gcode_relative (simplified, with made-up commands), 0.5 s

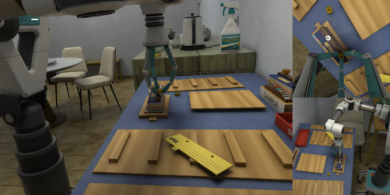R 456 120 880, 0 0 -100, 51 -86 0, 18, tips 0 -15 199, 13 8 199, -13 8 199. Camera 606 -539 1084, -27 91 -32, 96 26 -8

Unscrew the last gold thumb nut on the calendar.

G91 G1 X0.3 Y-0.5 Z0.5 A0.0 B0.0 C64.4 S3.5
